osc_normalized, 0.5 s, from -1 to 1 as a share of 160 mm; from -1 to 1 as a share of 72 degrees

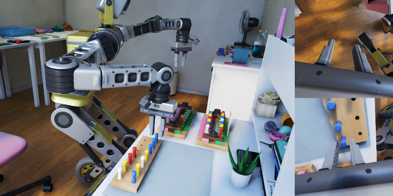R 269 -418 58, 0 0 -100, -93 38 0, 23. L 418 127 182, 0 0 -100, -83 -56 0, 39. Base. Camera 199 -1128 448, 4 94 -35, 100 -2 5

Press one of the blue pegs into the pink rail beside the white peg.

[0.002, -0.005, -0.140, 0.000, 0.000, 0.000, 0.58, 0.000, 0.000, 0.000, 0.000, 0.000, 0.000, 0.29, 0.000, 0.000, 0.000]
